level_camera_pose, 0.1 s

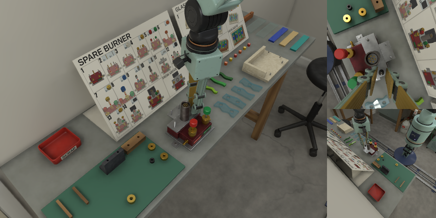R 109 679 663, 0 100 0, -30 0 95, 25. Camera 753, 0 73 69, 100 0 0
R527670416500600500470500595025

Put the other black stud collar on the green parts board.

R527670416500600500470500595000
